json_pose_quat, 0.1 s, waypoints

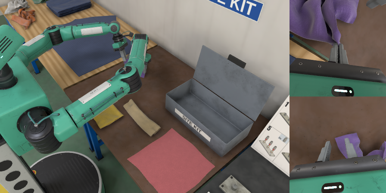R 736 22 68, -1 0 -100, -33 94 1, 37. L 726 183 61, -1 -41 -91, -85 -47 22, 3. Base. Camera 48 -903 1012, 42 56 -71, 78 -62 -2
{"right": {"position": [0.736, 0.022, 0.068], "rotation": [0.005, 0.168, -0.986, -0.003], "gripper": 0.037}, "left": {"position": [0.726, 0.183, 0.061], "rotation": [0.184, 0.853, -0.478, 0.100], "gripper": 0.003}, "base": [0.000, 0.000, 0.000]}

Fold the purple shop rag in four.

{"right": {"position": [0.742, 0.030, 0.038]}, "left": {"gripper": 0.006}}
